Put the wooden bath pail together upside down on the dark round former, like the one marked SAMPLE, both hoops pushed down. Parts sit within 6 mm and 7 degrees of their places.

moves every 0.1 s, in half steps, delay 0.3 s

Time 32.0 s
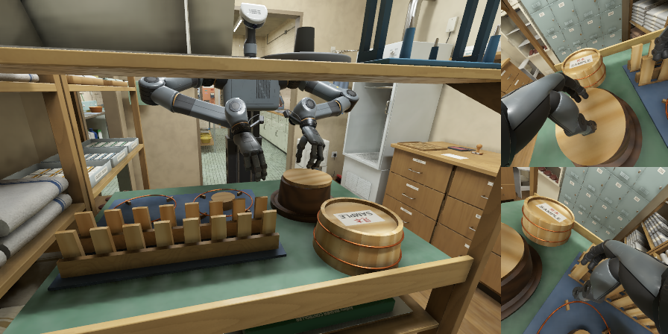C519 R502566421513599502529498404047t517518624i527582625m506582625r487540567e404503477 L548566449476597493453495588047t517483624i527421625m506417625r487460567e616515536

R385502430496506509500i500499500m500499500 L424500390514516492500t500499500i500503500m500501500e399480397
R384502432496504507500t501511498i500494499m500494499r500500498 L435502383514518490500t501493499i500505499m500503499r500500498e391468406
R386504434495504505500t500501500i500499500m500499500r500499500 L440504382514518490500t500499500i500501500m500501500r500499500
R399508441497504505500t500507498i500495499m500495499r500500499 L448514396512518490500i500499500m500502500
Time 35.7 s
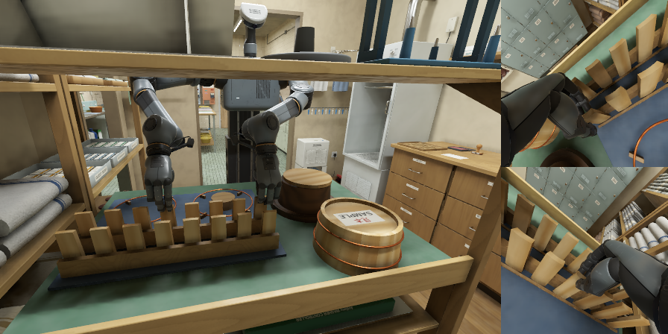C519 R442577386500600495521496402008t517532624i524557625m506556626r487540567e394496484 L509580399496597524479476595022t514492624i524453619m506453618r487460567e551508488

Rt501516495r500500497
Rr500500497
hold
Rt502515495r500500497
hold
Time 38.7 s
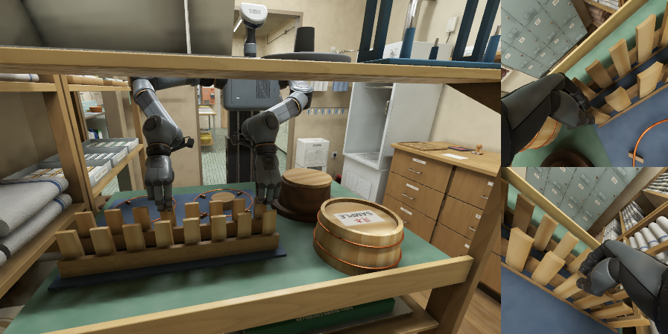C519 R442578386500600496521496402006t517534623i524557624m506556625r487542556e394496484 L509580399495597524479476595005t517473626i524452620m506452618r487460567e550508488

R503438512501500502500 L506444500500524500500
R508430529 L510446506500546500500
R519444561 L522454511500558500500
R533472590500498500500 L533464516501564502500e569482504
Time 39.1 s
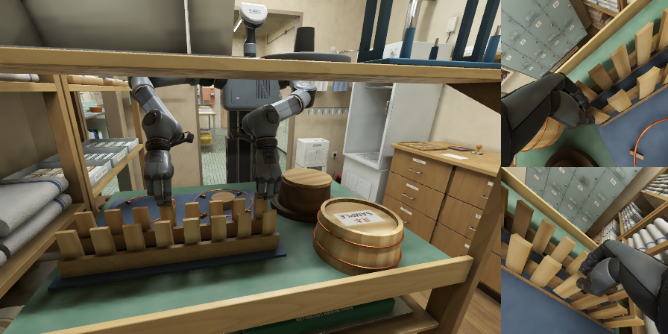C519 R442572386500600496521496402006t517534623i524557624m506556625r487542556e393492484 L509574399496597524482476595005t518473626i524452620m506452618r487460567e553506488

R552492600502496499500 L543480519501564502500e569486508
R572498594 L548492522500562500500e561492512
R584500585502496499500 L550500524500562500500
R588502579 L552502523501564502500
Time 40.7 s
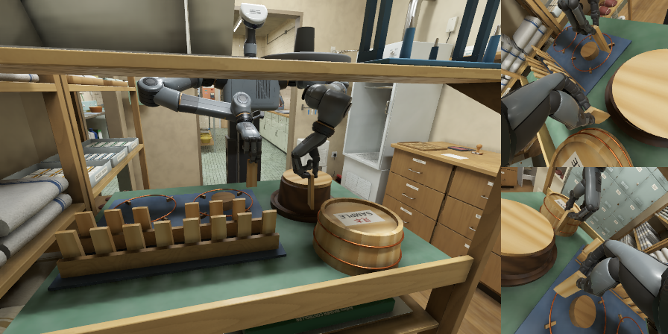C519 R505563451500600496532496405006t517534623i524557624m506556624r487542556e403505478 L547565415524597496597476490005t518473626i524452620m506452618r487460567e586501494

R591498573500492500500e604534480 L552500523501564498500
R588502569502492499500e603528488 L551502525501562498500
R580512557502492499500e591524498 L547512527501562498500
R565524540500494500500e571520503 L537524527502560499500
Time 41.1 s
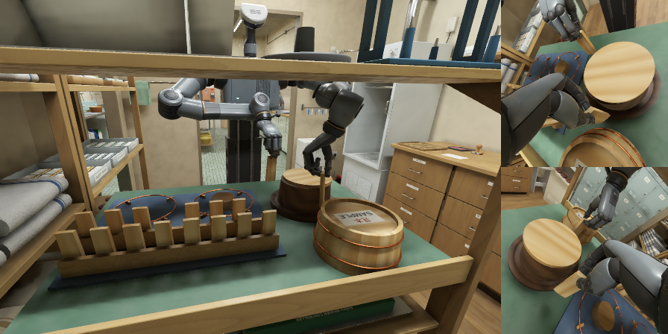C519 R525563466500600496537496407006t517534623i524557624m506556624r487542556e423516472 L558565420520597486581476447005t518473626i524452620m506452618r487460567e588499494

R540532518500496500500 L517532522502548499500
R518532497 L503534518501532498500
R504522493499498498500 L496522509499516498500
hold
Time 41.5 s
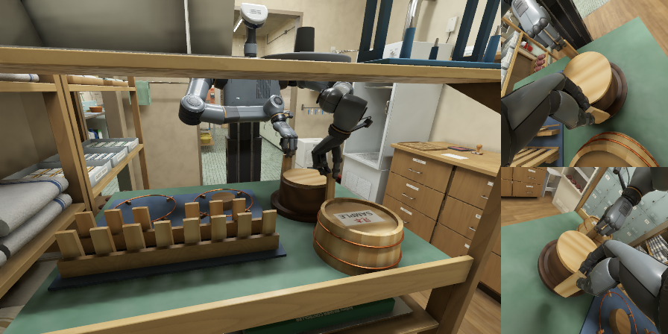C519 R540565477500600496541497409006t517534623i524557624m506556624r487542556e443522470 L566568425513597480554476419005t518473626i524452620m506452618r487460567e591499496

hold
hold
hold
hold
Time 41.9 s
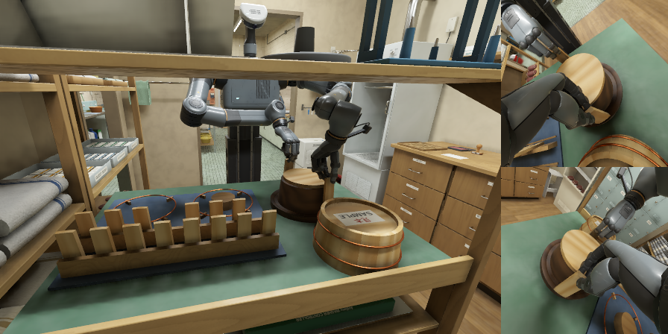C519 R542570476500600496543496410006t517534623i524557624m506556624r487542556e445523471 L567572427511597478541476412005t518473626i524452620m506452618r487460567e591501496

R504506493502496501500 L495506505501504498500
R508514485504492501500 L493514512501506498500
R510516483504492501500 L492516515499506498500
R510516483502494501500 L495514514499506498500
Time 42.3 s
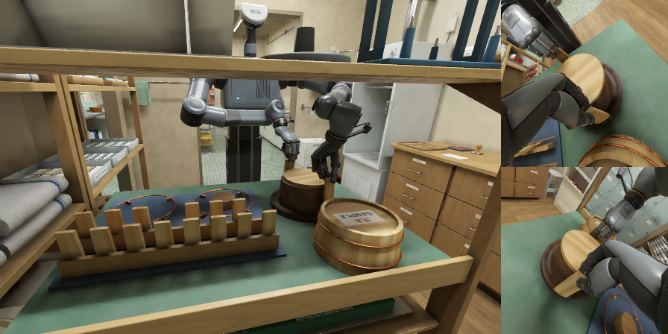C519 R542570476500600496543496410006t517534623i524557624m506556624r487542556e445523471 L567572427511597478541476412005t518473626i524452620m506452618r487460567e591501496

R509514487 L497510511
R506512490500498500500 L496508509
R502510493 L497506505
R501506496 L497506503
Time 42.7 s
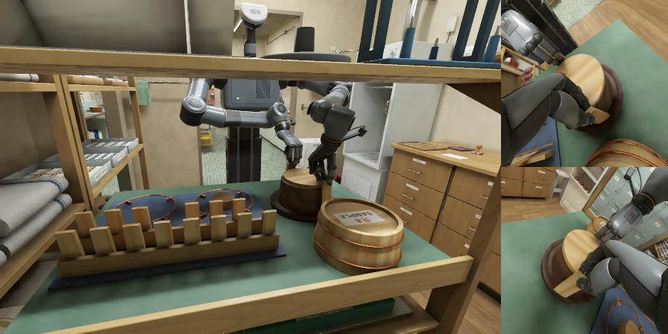C519 R545574472499600499548499412006t517534623i524557624m506556624r487542556e444522471 L565576430511597478536475410005t518473626i524452620m506452618r487460567e592502497

L497504503
Lt501487498i500504499m500501500
Lt501484497
Lt501483496i500503498m500499500
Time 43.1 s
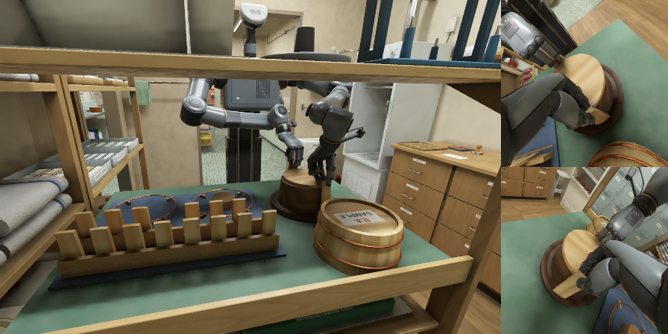C519 R545575471499600498548499412005t517535623i524557624m506556624r487542556e445522471 L565577431512597478536475410005t518473626i524452620m506453618r487460567e592503498

Lt500500499i500500499m500500499
Lt499507500
Lt498513500i500501500m500502498
Lt498513500
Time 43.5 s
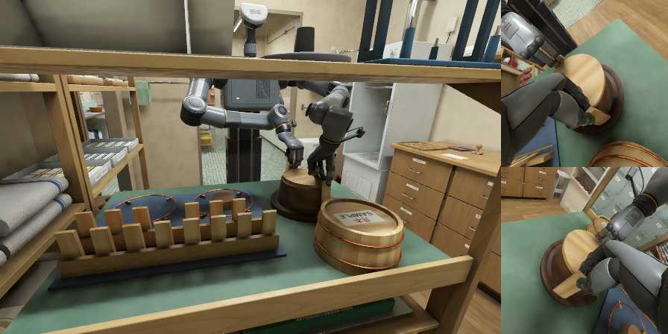C519 R545575471499600498548499412005t517535623i524557624m506556624r487542556e445522471 L565577431512597477536475410005t518473626i524451620m506452618r487460567e592503498

Lt498513499m500501500
Lt498511499m500500501
Lt498510498
Lt499510498
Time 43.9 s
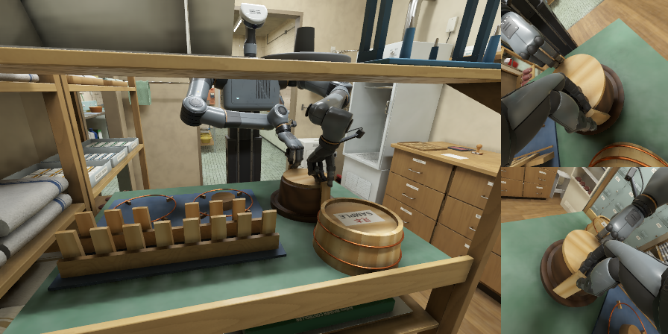C519 R545575471499600498548499412005t517535623i524557624m506556624r487542556e445522471 L565577431511597478536475410016t516486626i524453619m506453616r487460567e592503498

Lt499508498
Lt500504499
Lt500500499
hold
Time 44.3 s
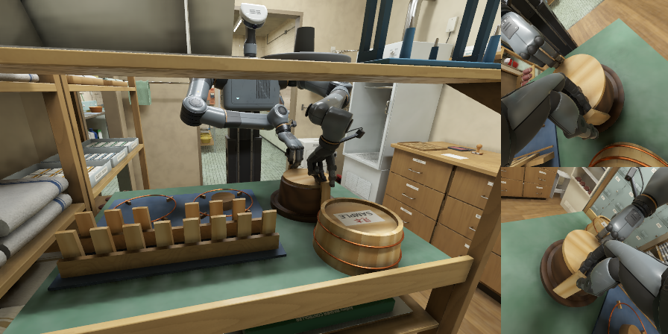C519 R545575471499600498548499412005t517535623i524557624m506556624r487542556e445522471 L565577431511597478536475410027t514497624i524453619m506453617r487460567e592503498

Lt500499500
Rt501512496i500494498m500495498r500501500
R500506500t500504499i500498499m500498499r500501500 L499500502
Rt500499500i500501500m500501500r500499500 L499498504
R499506502t500499500i500501500m500501500r500499500 L499494504
Rt500498500i500502500m500502500 L499488504t500499500
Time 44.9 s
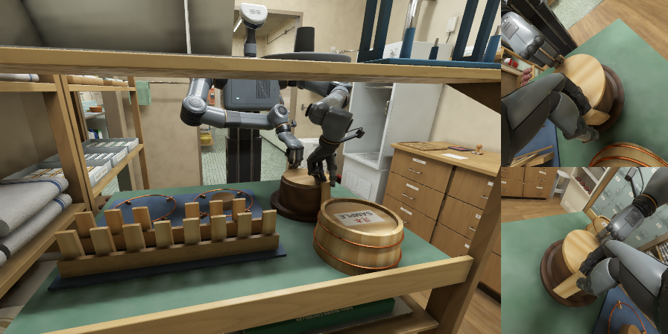C519 R545575471499600498548499412006t517534623i524557624m506556624r486542556e445522471 L565577431511597478536475410030t514500623i524453619m506453617r487460567e592503498

Rt500498500i500503500m500502500 L499478504t500497500
R498496501t500494500i501507500m500508500r500500502 L499470502t501495500
R498480501t500491500i501512500m500513500r500499505 L495464497500496500500t501494500
R495464497t500494500i501509500m500510500r500499507e495482489 L489462489500490500500
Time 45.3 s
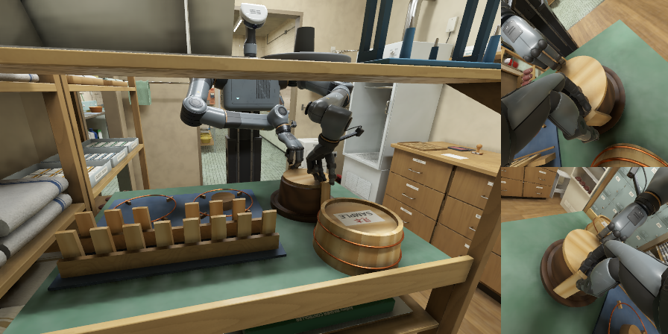C519 R545575471499600498548499412010t517532623i525559624m506558625r487542556e445523471 L564575432511597478536475410030t514499623i524452620m506453617r487460567e593503499

R475462484i500504500m500505500r500498506 L475470478502470501500t500497500
R449466466500502500500r500499505 L464484468505450503500
R422480451 L459494464505440505500
R407492443500502500500r500500502e400466505 L458496462504438505500e467498480
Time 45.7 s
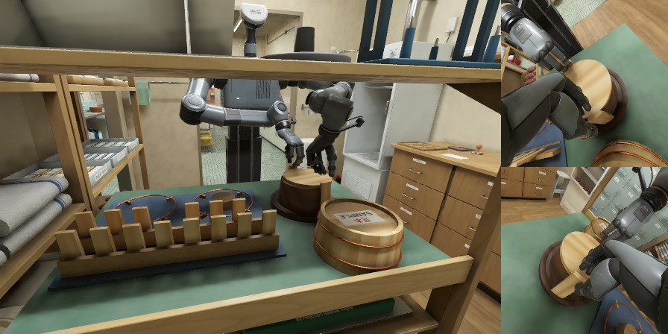C519 R544570471499600498548499412028t517525623i526570624m506569625r487541562e444521470 L563568431513597478542475413024t515493623i524452620m506453617r487460567e594500498

R402496440500504500500e398462514 L461498463504438505500
R402498440500504500500e398458522 L461498463502438506500
R402498440500504500500e405458530 L463496463502438506500
R404496437500504500500e412452535 L463494463500438506500
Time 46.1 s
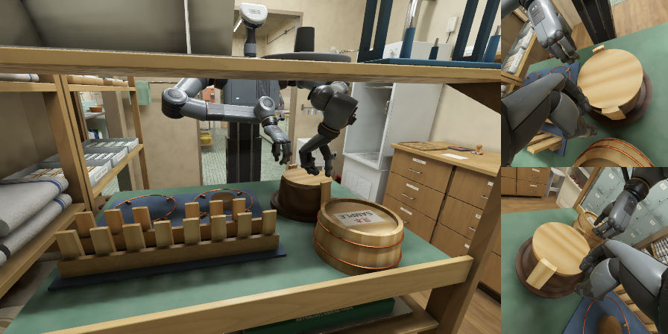C519 R527567460499600498547499412028t516524623i526569624m506570625r487540566e428515470 L554566423517598489576480439023t515492623i524452620m506453617r487460567e587500494

R405496435500506500500e423450536 L461492463500438506500
R409494432498506501500e433448535 L463492465498438507500
R411490427498506501500e443448534 L463490465498438507500
R417486423500506500500e455450531 L466488466498438507500
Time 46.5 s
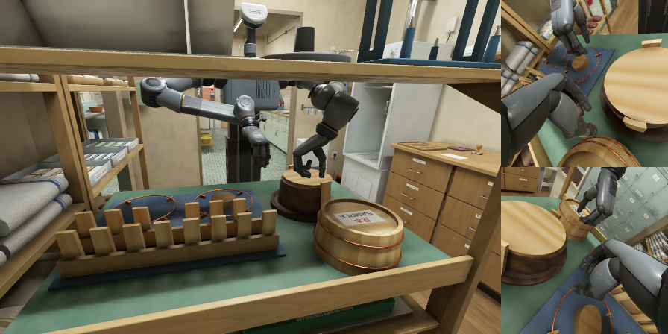C519 R506566446500600498544499410028t516524623i526569624m506570625r487540566e407506476 L546565416516599498597484480023t515492623i524452620m506453617r487460567e582500492

R420484420500506500500e466454526 L466484466496438507500
R421484416498508501500e476458519 L466484466495438505500
R426480413498508501500 L464482468495438505500
R431476409498508501500 L464480468495438505500
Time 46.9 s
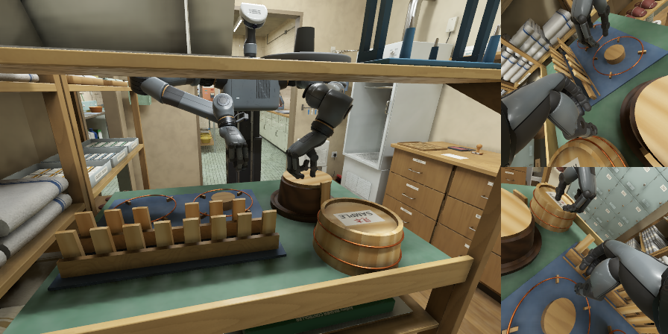C519 R487564430500600498540498408028t516524623i526569624m506570625r487540566e394495483 L538563408511599505596488526023t515492623i524452620m506453617r487460567e583501492

R435474408498508501500 L466478468493438506500
R438472405498508501500 L464478468493438504500
R440472404498510501500 L465476470492438502500
R444470401498510501500 L465476470492438502500
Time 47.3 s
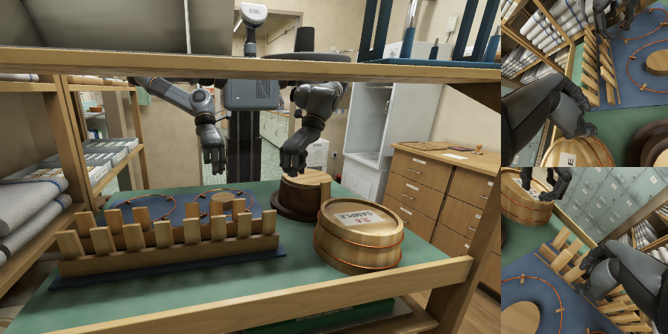C519 R471559411499600497535498406028t516524623i526569624m506570625r487540566e391487486 L530559401505600506574493567023t515492623i524452620m506453617r487460567e585500493

R444470401498510501500 L465476472492438502500
R445472405498510499500 L467476470494438502500
R450474416498508501500 L465476470494438500500
R458478429498508501500e526496474 L463478471493440498500e430488478
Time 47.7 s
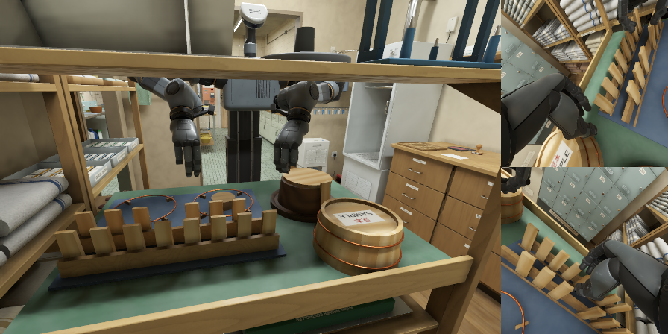C519 R458553390499600497528497404028t516524623i526569624m506570625r487540566e393484483 L522554394500600502536498593023t515492623i524452620m506453617r487460567e581500491

R466484445498506501500 L468484474493448498500
R473492464498504501500 L475488478496462499500
R486496481 L485494490498480499500
hold
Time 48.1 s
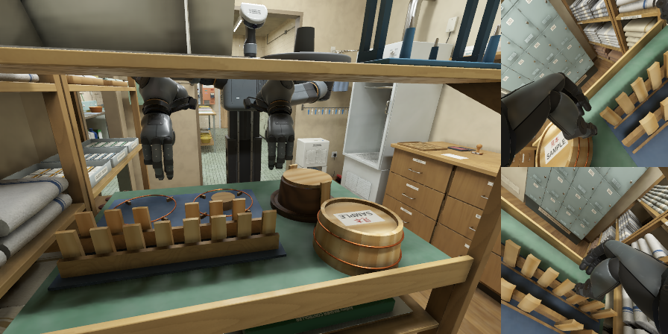C519 R449548374500600497523497403028t516524623i526569624m506570625r487540566e399484478 L516550388500600499497501600023t515492623i524452620m506453617r487460567e569499487

L502500501
hold
L500500500500500500500
R498500501
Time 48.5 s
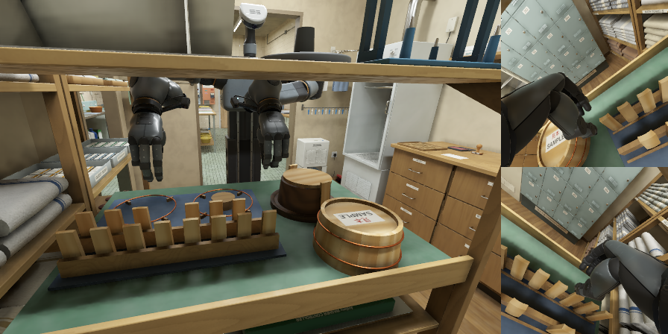C519 R445547369500600496521496402028t516524623i526569624m506570625r487540566e401484476 L512548385501600497479503598023t515492623i524452620m506453617r487460567e560498485

hold
R498500501
hold
hold
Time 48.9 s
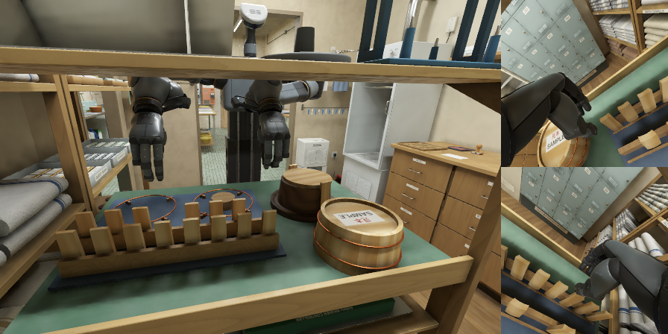C519 R445547369500600496521496402028t516524623i526569624m506570625r487540566e401484476 L512548385501600497479503598023t515492623i524452620m506453617r487460567e560498485

hold
hold
R500504500 L500504500
R500514500e500514500 L501516502e500514500
R501532502e500530500 L501532502e500530500
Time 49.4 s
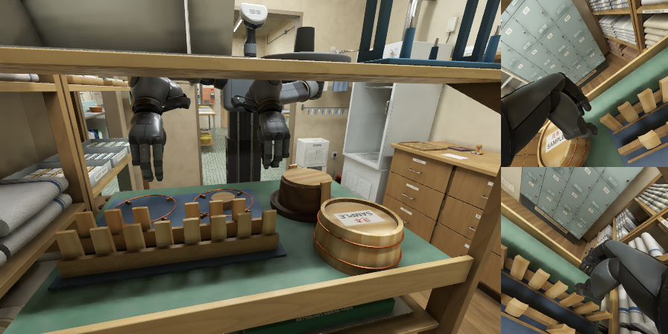C519 R445547369499600496521496402028t516524623i526569624m506570625r487540566e401484476 L512548385501600497479504598023t515492623i524452620m506453617r487460567e560498485

R500546500e500540500 L502546499e500542500
R500550500e500544500 L499550498e498544501
R500544500e500544500 L500546500e498544501
R500536500e500538500 L500536500e500538500
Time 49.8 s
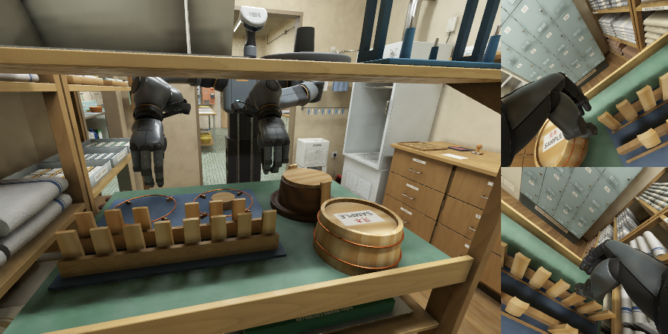C519 R445552370500600496521496402028t516524623i526569624m506570625r487540566e401488476 L512553385501600497479504598023t515492623i524452620m506453617r487460567e560501486

R500536500e500538500 L501536502e500538500
R501536502e500536500 L501534502e500536500
R501532502e498532501 L500532500e500532500
R500530500e498532501 L500530500e502532499
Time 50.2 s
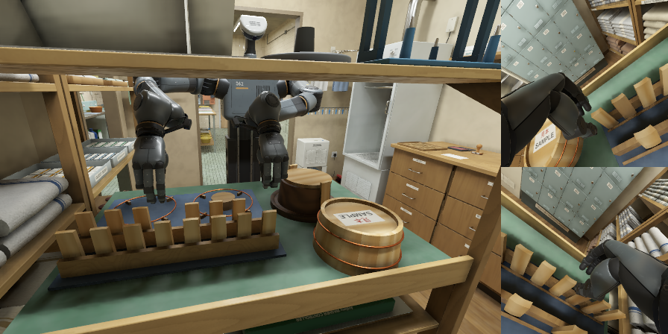C519 R445561369500600496521496402028t516524623i526569624m506570625r487540566e401497476 L512562385501600497479503598023t515492623i524452620m506453617r487460567e559510486

R500526500e498532501 L500526500e502532499
Re498520501 Le501520498
hold
hold
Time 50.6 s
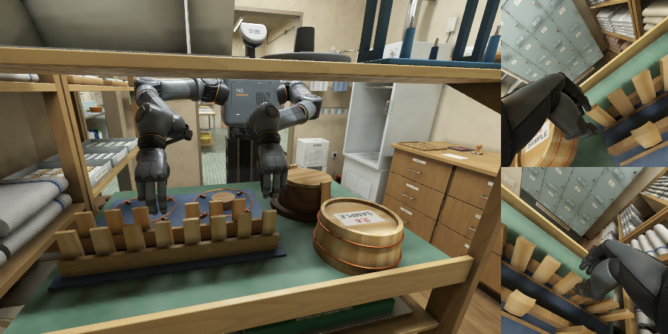C519 R445568369500600496521496402028t516524623i526569624m506570625r487540566e401504476 L512569385501600497479504598023t515492623i524452620m506453617r487460567e559518486

hold
hold
R502506491 L503506489
R505512482 L506510478
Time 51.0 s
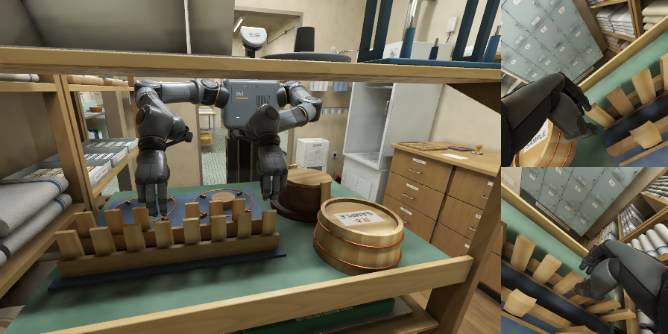C519 R445569369499600496521496402028t516524623i526569624m506570625r487540566e401507476 L512570385501600497479504598023t515492623i524452620m506453617r487460567e560520485

R505516482502502499500 L504514478
R503518487 L504518484
R500510494500500500500 L504512491
hold
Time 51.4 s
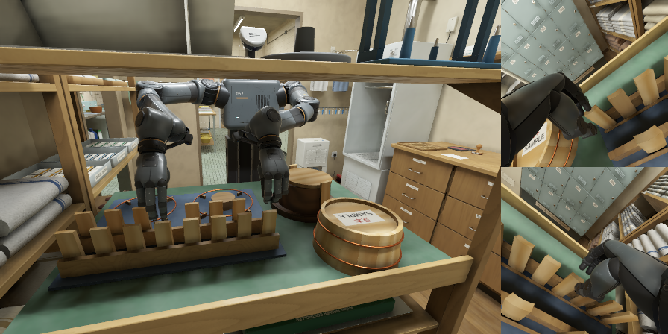C519 R446571368500600496521496402028t516524623i526569624m506570625r487540566e403508474 L513571383501600497479503598023t515492623i524452620m506453617r487460567e557520485

R500500500
hold
hold
hold
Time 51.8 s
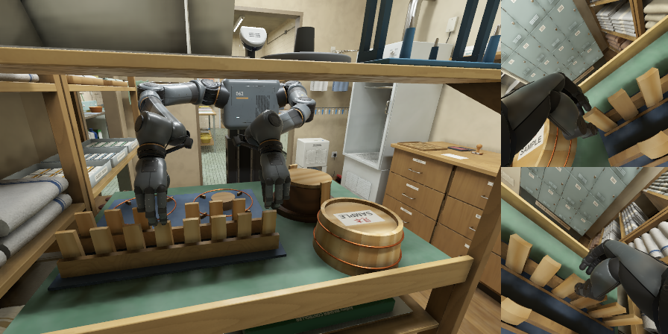C519 R446573366500600497521497402028t516524623i526569624m506570625r487540566e405509473 L513574380501600497479503598023t515492623i524452620m506453617r487460567e553521485

hold
R501498502
R502498501
hold
hold
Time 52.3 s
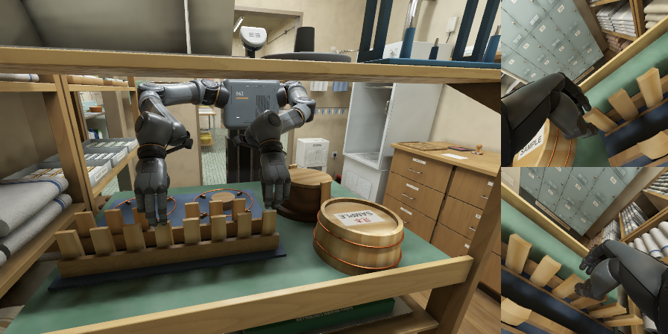C519 R446573366500600497521497402028t516524623i526569624m506570625r487540566e405509473 L513574380501600497479503598023t515492623i524452620m506453617r487460567e553521485

hold
Lt502484501i502479505m500479507
hold
Lm500481505
hold
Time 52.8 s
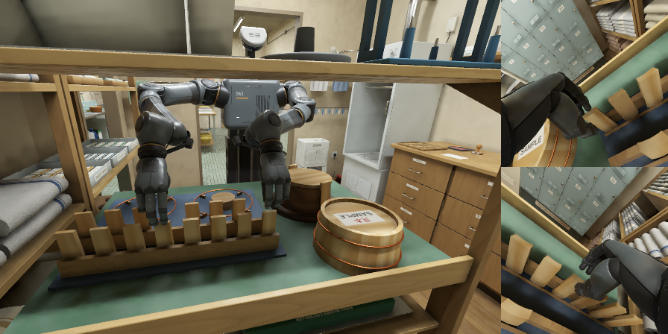C519 R447573366500600497521497402028t516524623i526569624m506570625r487540566e405509473 L513574380501600497479503598023t515492623i524452620m506453617r487460567e553521485

Li500498500
hold
Rt500502500i500499500m500497500 L500502500t500494500i500503500m500502501
R500508500t500505500i500497500m500495500 L499508502t500493499i500505500m500504500
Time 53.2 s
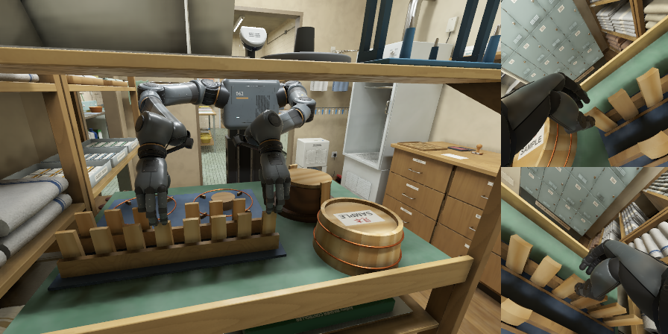C519 R447573366500600497521497402028t516524623i526569624m506570625r487540566e405509473 L513574380501600497479504598028t517477624i525432625m506432624r487460567e553521485

R498518501i500497500m500495500 L499516502t500493499m500504500
R498522501t500504500i500496500m500495500 L500520500t500494500i500505500m500505500
R500518500t500504500i500496500m500495500 L500520500i500505500m500505500
R500512500m500495500 L498512501t500497500i500505500m500505500
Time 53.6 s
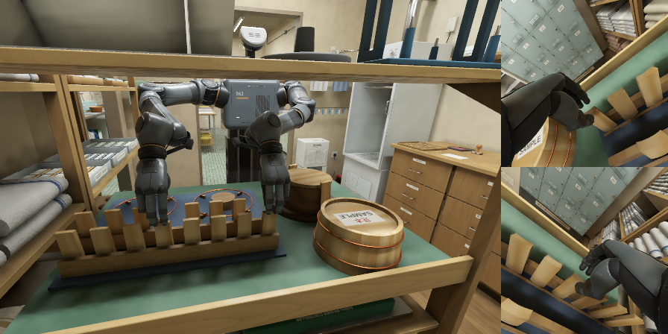C519 R446574366500600497521497402023t517527623i525567624m506566625r487540566e405510473 L513575381501600497479504598020t517471624i525435625m506433624r487460567e553521485

Rt500504500i500496500m500495500 Lt500495500i500505500m500505500
Rt500504500i500496500m500495500 Lt500495500i500505500m500505500
Rt500504500m500495500 Lt499500500i500501500m500505500
Rt500499500i500496500m500499499 L502502499t500496498i500503499m500501499
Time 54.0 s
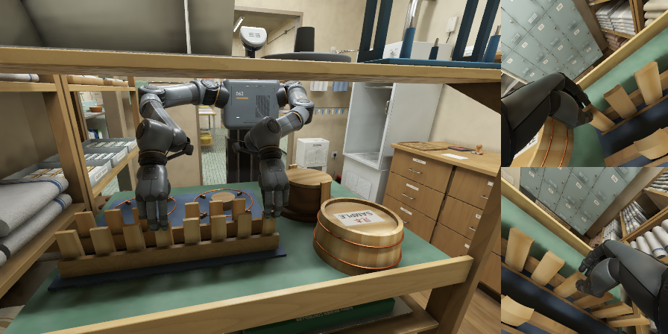C519 R446578366500600497521497402014t517532623i525563624m506560625r487540566e405511473 L513578380501600497479503598010t517466624i525440625m506439624r487460567e552523486

Ri500496500m500500499 Lt501489496i500505498m500503498r500500498
Ri500496500 Lt502483494i499507497m500505497r500500497
R500496500 L501498502t502483494i499508497m500507497
R500478500t501507498i500499499m500497499 L501482502t502484495r500500497
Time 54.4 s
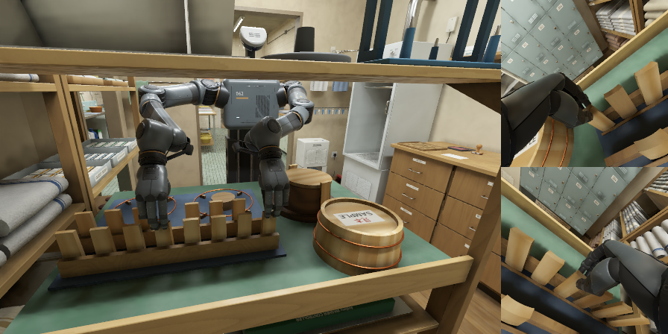C519 R446578366500600496521497402009t517532624i525559624m506557625r487540566e405511473 L513578380501600497479504598008t517466624i524442625m506442625r487460567e552523486

R502456499t502514496i500497498m500495498r500501498 L502464499r500500497
R502424499t502518495i500495498m500493497r500500497 L503442503499506498500
R502398501500502500500t501515495i499493498 L511428511499512498500r500500497
R507378509500504500500t501514496m500493497r500500497e491446507 L534420526500520500500e587470501
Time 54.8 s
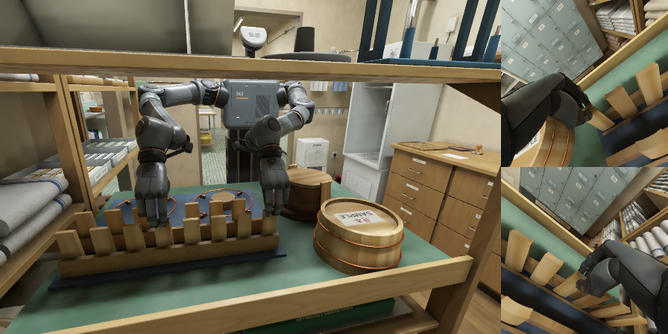C519 R446575366500600497521497402008t517533623i524557624m506557624r487540566e405511473 L513576380501600497479504598006t517464623i524442625m506442624r487460563e553522486

R519374517500506500500i499492497r500500497 L555424541501528502500e619474517
R546398545501506502500 L571430553501536502500r500499497
R573434575r500500497 L576438558500540500500
R586468593500504500500 L579446561500546500500
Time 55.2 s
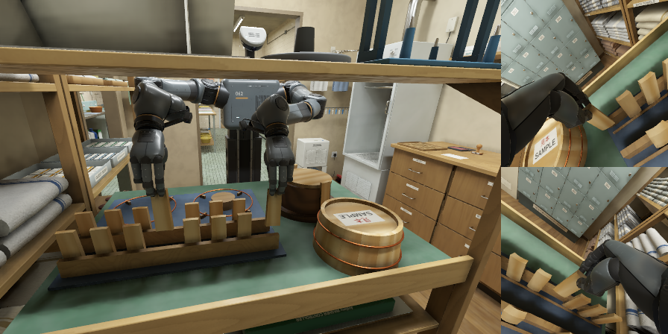C519 R447553366500600496519496402006t517535623i524558625m506557624r487540562e403503474 L518561384501600496490504599006t517464623i525442625m506442624r487460560e564517485

R592492599502506499500 L577452560502550501500
R594502601502504499500r500501498 L576462558502552501500r500499499
R596504600502504499500e505494496 L576470556502552501500
R596504600e513494488 L573480553502552499500e560482552
